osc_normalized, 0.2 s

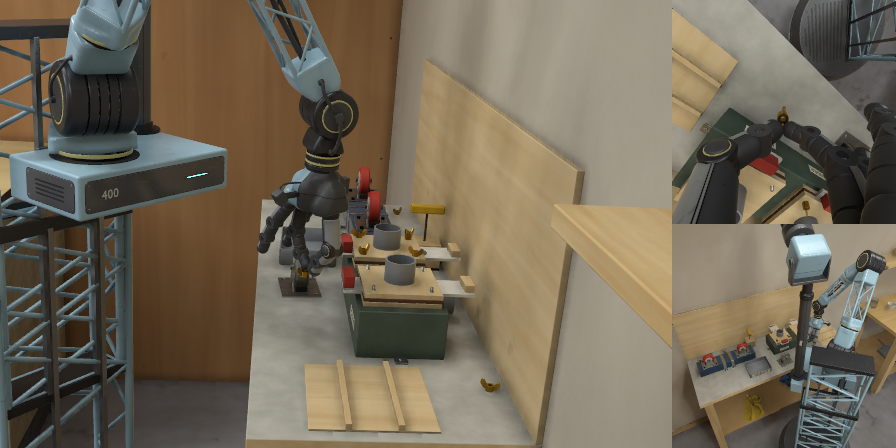R 451 161 152, -9 2 -100, -98 19 9, 0, tips 0 -13 175, 30 99 174, 0 8 177, -30 102 174. Camera 1332 -962 672, -57 77 -30, 79 61 6

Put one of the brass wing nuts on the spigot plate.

[0.235, 0.107, 0.164, -0.003, 0.001, -0.065, 1.00, 0.000, 0.000, 0.000, 0.000, -0.009, 0.004, 0.000, 0.000, 0.000, 0.000, -0.008, 0.001]
